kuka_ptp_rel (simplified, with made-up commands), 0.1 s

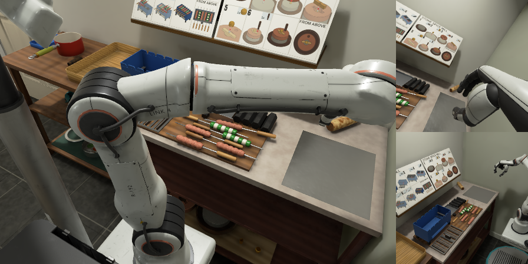R joints 61 -16 107 32 78 -86, 446 -275 1248, 35 12 -93, 93 -14 34, 43, tips 21 34 176, 34 99 178, 9 99 177, -14 57 94, -30 55 84. Torso joints 470. Base. Camera -224 -236 1678, 67 33 -66, 47 -88 3

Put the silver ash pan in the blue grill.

PTP_REL {A1 -3.70, A2 -0.39, A3 0.68, A4 0.76, A5 -3.63, A6 3.05}
GRIP(43.8)
